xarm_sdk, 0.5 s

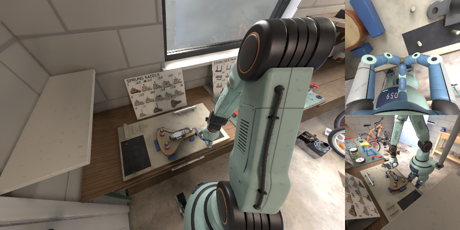R 276 -140 36, 0 0 -100, -76 -65 0, 8, tips 0 -12 132, 10 5 132, -10 6 133. Base. Head -22 51. Camera 43 182 709, 59 -23 -77, -37 -93 0
arm.set_servo_cartesian([275.9, -140.4, 36.2, -179.9, 0.1, -49.4])
arm.set_gripper_position(45)
arm.move_thumb(0.0, -12.5, 132.3)
arm.move_index(9.9, 5.4, 132.4)
arm.move_middle(-10.2, 5.5, 132.6)
base.move(0.0, 0.0, 0.0)
head.move(-21.6, 50.8)

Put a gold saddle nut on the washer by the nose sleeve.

arm.set_servo_cartesian([290.9, -129.9, 54.2, -180.1, 0.2, -6.5])
arm.set_gripper_position(0)
arm.move_thumb(0.0, -10.9, 131.2)
arm.move_index(7.1, 3.8, 130.3)
arm.move_middle(-6.7, 3.9, 130.5)
head.move(-21.5, 50.8)
